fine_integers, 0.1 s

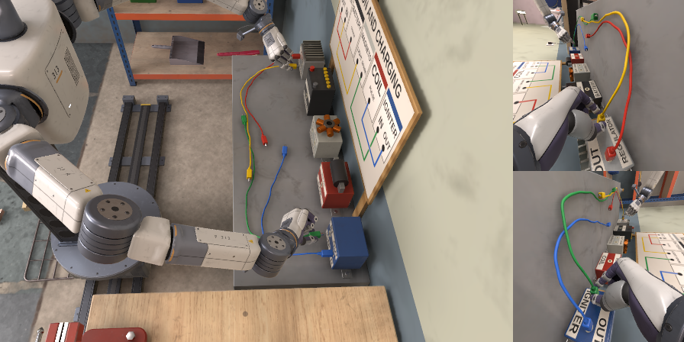R 746 -348 849, 73 5 -68, -7 100 0, 3, tips 13 33 125, 16 57 127, 7 45 62, -10 43 56, -22 42 51. L 757 318 848, 74 -6 -67, 8 100 0, 2, tips 14 -36 124, 16 -61 126, 7 -45 62, -10 -42 56, -22 -42 51. Base. Camera 550 -772 1741, 6 57 -82, 100 -5 4
74571,-34817,84877,-771,23142,351,324,1260,3278,12547,1625,5700,12701,673,4504,6230,-989,4310,5581,-2207,4217,5101,75677,31844,84847,906,23073,-418,152,1414,-3631,12395,1555,-6053,12591,698,-4513,6236,-1029,-4222,5599,-2194,-4162,5056,0,0,0

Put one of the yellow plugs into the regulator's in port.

74794,-34817,84877,-468,23148,218,0,1563,5077,12047,1887,3899,12084,674,4422,6296,-998,4327,5564,-2173,4225,5111,75709,31939,84847,906,23072,-418,0,1643,-5353,11713,1903,-4021,11812,695,-4520,6235,-1051,-4248,5594,-2155,-4162,5043,0,-10,1
